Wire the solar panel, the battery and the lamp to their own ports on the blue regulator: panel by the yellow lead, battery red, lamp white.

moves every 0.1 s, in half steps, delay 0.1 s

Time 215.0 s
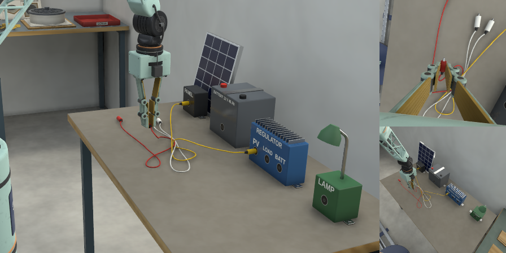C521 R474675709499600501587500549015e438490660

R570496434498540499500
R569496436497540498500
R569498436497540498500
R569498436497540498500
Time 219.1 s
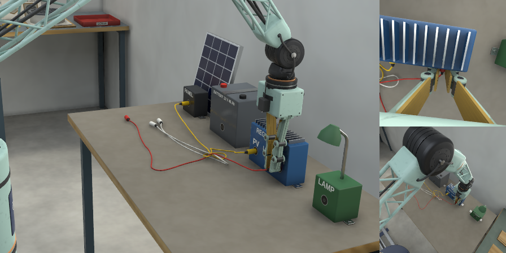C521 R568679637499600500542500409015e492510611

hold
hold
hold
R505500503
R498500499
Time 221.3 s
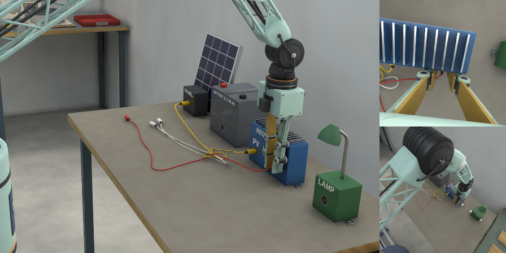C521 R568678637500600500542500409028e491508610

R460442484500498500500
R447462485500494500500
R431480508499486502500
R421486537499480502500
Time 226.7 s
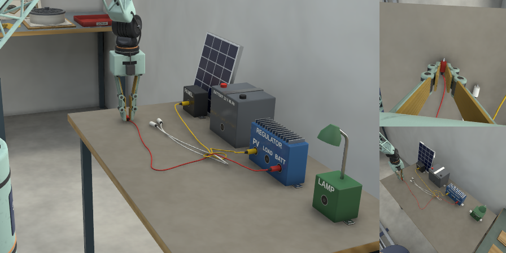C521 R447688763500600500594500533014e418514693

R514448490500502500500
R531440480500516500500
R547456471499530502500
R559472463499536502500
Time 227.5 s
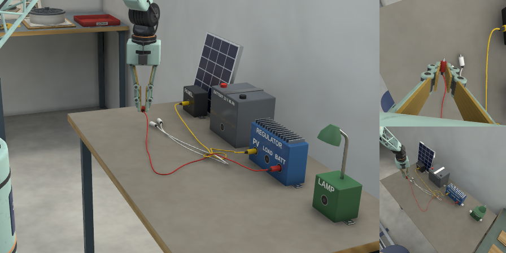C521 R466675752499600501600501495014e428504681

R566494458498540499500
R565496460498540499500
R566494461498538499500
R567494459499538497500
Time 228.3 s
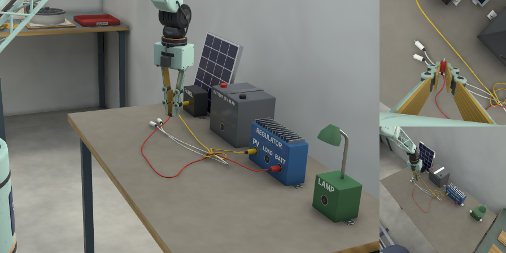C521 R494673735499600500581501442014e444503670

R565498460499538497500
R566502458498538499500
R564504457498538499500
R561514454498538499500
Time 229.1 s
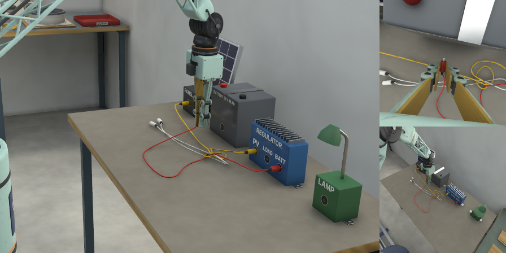C521 R520678718499600500543500410014e461509660

R545510505
R526500508
R509500504
R500500500501500498500
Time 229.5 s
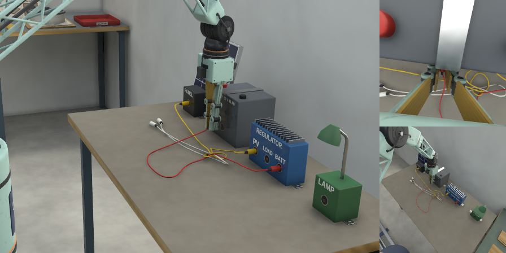C521 R526679719500600500542500409014e464513661

hold
hold
R505502503
R511502505
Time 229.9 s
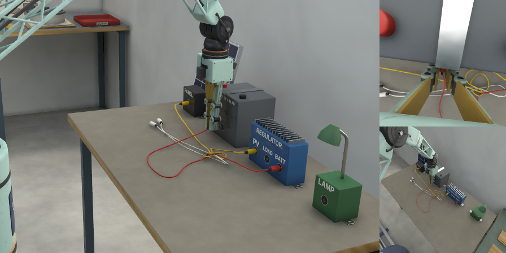C521 R526679719500600500542500409014e464513661

R514502507
R514500507
R513500506
R513500506
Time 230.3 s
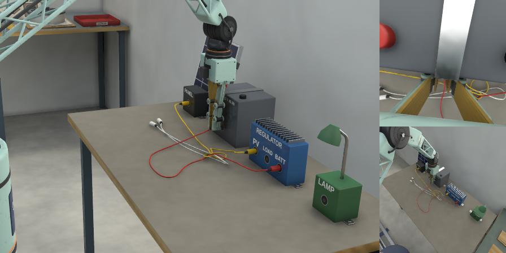C521 R529679720500600500542500409014e465515661

R514500507
R516500509
R518500510
R519500511
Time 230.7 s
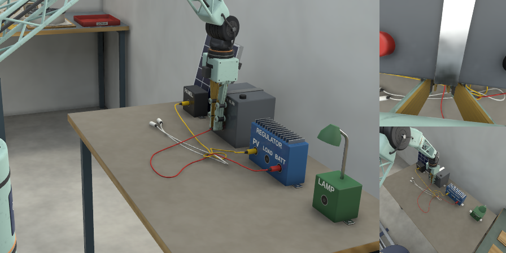C521 R530679721499600499541500409014e467517662

R518500510
R513500506
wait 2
R505500503
R497500501
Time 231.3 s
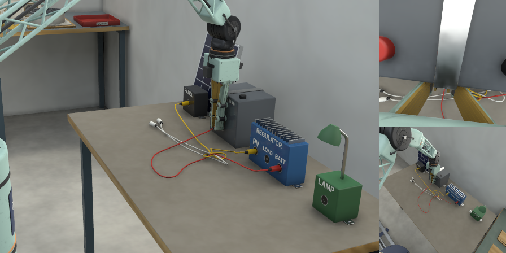C521 R531679721499600499542500409014e467517662

hold
R498500499
hold
hold
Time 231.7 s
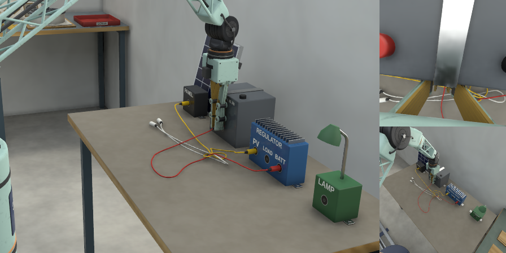C521 R531679721500600500542500409014e466516661

hold
R498500499500500500513
hold
hold
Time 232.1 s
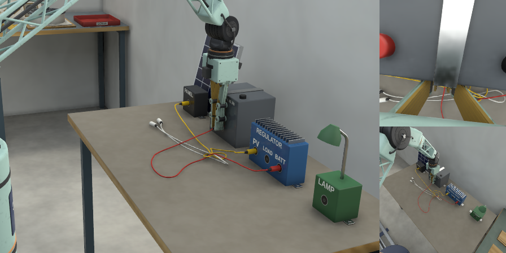C521 R531679721500600500542500409014e466516661

hold
hold
hold
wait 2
R491474496
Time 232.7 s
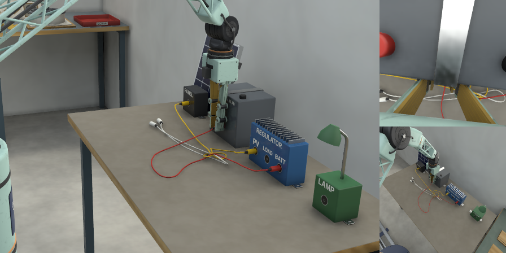C521 R530679721500600500542500409028e466516661

R481448492
R467442484500496500500
R458464483499490502500
R454484490499478502500
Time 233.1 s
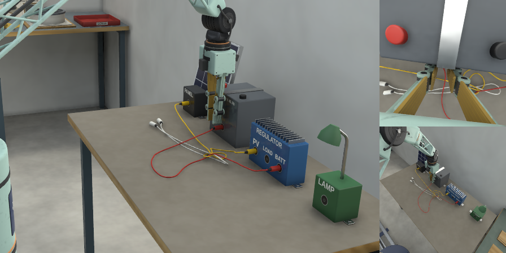C521 R526671719501600501543500410028e461506658

R455488498499466502500
R457496506497460501500
R458500515497460501500
R459500520499460502500
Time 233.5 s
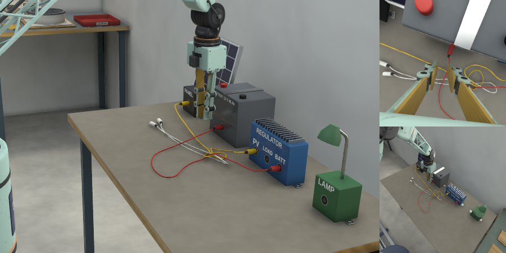C521 R516669719501600500564500423028e455502659

R462500523499460502500
R461502524499460502500
R461502524499460502500
R463504525501460503500
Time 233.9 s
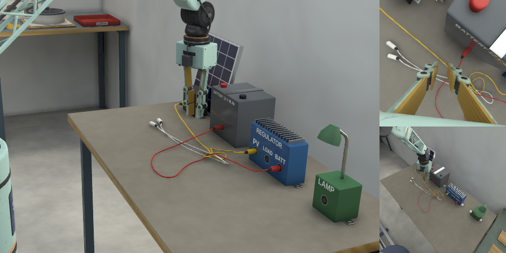C521 R508669724501600500583499445028e451501662

R463504525501460503500
R463504525500460500500
R465504527500460500500
R463504528502460501500
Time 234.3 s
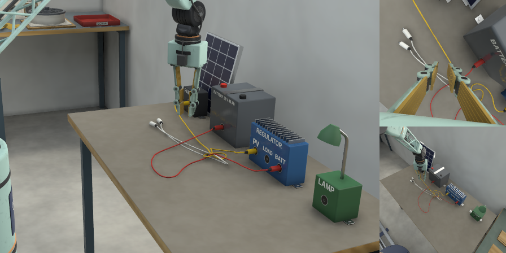C521 R501670729501600500596499471028e446501666

R465504527502462501500
R463506525500460500500
R465508527500460500500
R466510525499460502500
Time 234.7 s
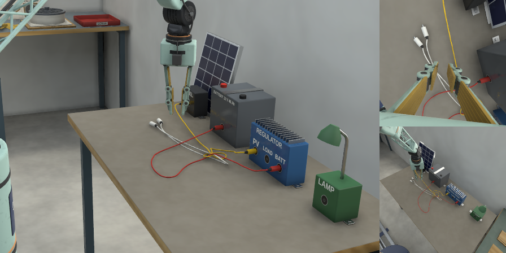C521 R493671735501600500600499500028e442502670

R466510525501460503500
R465512527502460501500
R466514525502460501500
R466514525502460501500
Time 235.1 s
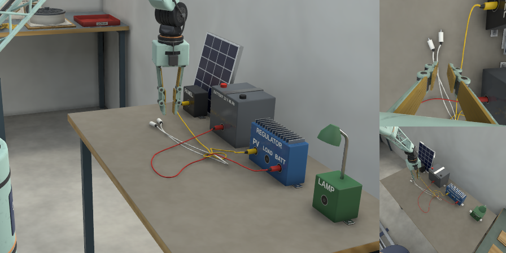C521 R486673740500600500596500529028e439503674

R466516525500462500500
R467516523500462500500
R466520525502462501500
R467520523502468501500
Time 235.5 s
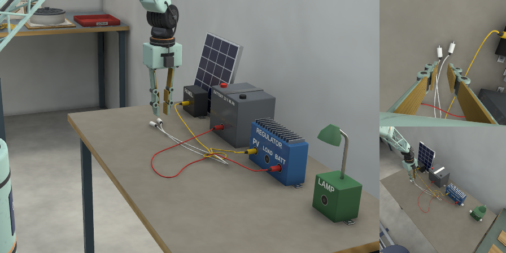C521 R479676745500600499583500555028e435506678

R470518523502478501500
R480512515500488500500
hold
hold
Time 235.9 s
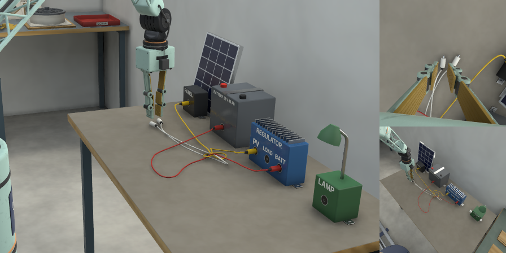C521 R473680749500600499574500567028e433508681

R501498498502500501500
R500500500
hold
R500504500500500500496
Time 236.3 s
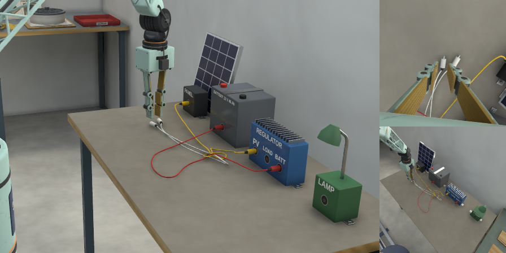C521 R473680749500600500574500567028e433507681

R500520500
R500538500
R500546500
R501536498
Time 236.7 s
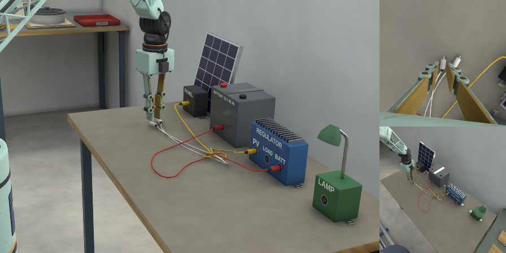C521 R473685749500600500574500567024e434511683

R500518500
R500506500
hold
R500500500500502500476
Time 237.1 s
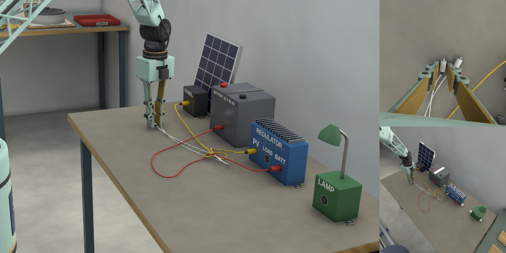C521 R474688749500600500574500567024e435513684

hold
R500500500500500500500
hold
hold
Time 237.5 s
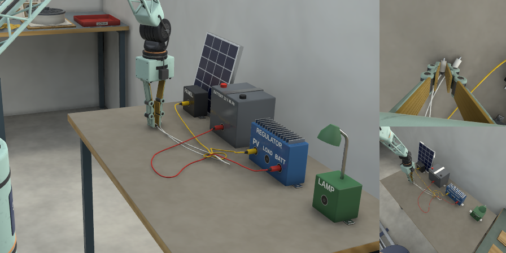C521 R474688749500600500575500566015e435513684

hold
hold
hold
hold
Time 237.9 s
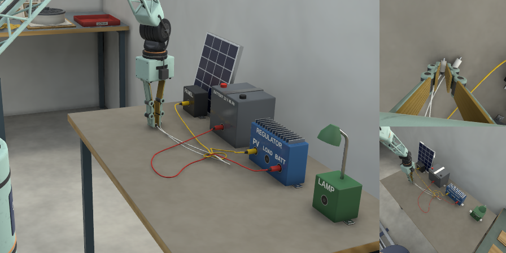C521 R474688749500600500575500567015e435513684

R503474495
R509448487500502500500
R523440467500514500500
R537456450500528500500
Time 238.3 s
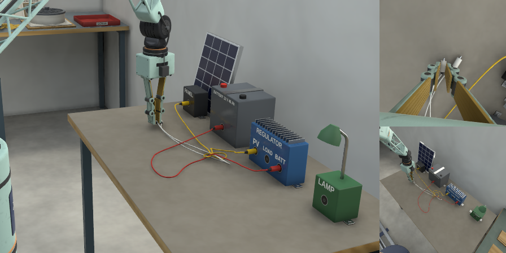C521 R475681747501600501576499565015e434506679

R547474435499536502500
R552482429499538502500
R552492429497538501500
R552494429497538501500
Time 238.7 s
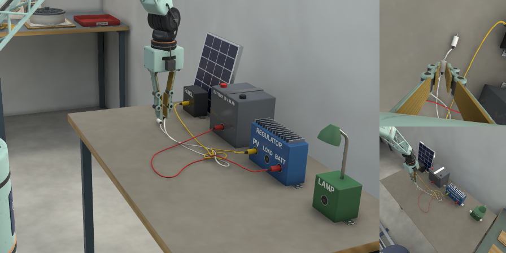C521 R485676733500600501590500544015e441501670

R553496427497538501500
R553498427498538499500
R552496429498538499500
R552494429498538499500
